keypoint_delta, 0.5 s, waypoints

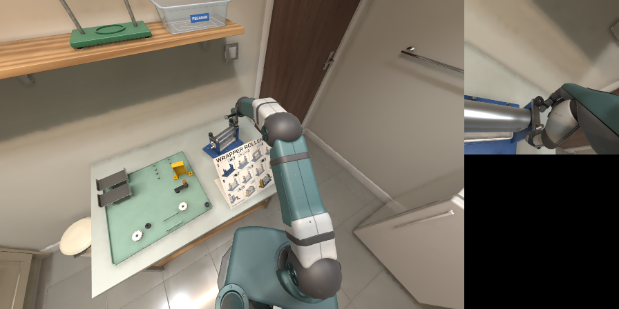R 17 641 719, 0 100 0, -22 0 98, 29, tips 15 17 124, 15 77 125, 6 44 74. Base. Camera 804, 0 80 60, 100 0 0

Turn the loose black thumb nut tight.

R472500502501500503499501494t500500500i500499500m500500500 B500500500
